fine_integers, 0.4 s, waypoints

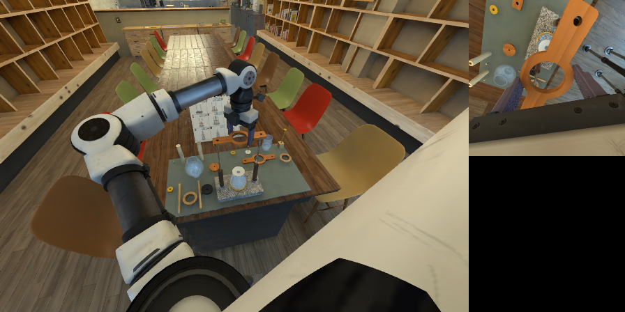R 634 -314 1070, 0 0 -100, -95 -31 0, 82. Base. Head -32 46. Camera 238 -43 1464, 59 -37 -72, -53 -85 0
63416,-31351,107040,-25447,18404,-3,8231,0,0,0,-5572,8056

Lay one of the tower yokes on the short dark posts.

63480,-31346,95374,-25444,18402,-12,7252,1,0,0,-5570,8056
